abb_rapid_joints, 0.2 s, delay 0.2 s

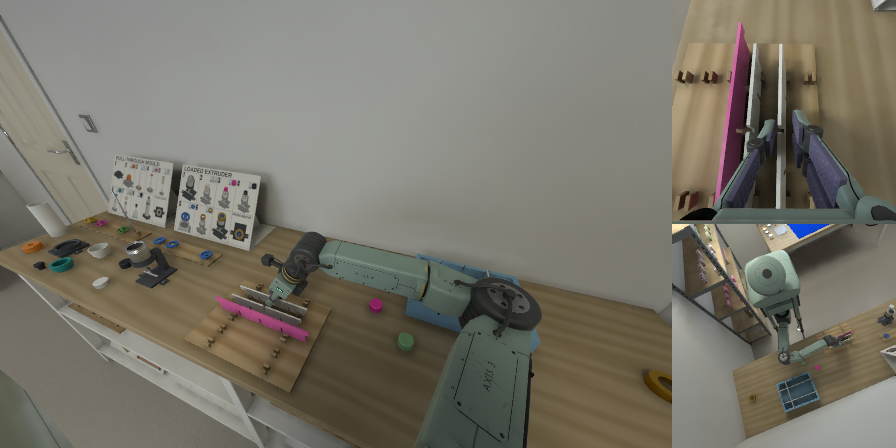R joints 19 90 -87 119 -91 60 4, 540 405 847, -5 53 -85, 99 11 1, 21. Torso joints 617. Base. Camera 235 42 1369, 75 40 -53, 47 -88 0
MoveAbsJ [19.2,90.1,-87.0,118.7,-90.8,60.5,3.7], vmax, fine, tool0;
g_MoveTo 21.0;
Set_torso [617.0];
Set_base [0.0,0.0,0.0];

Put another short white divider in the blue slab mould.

g_MoveTo 0.0;
Set_base [-0.1,0.1,0.0];
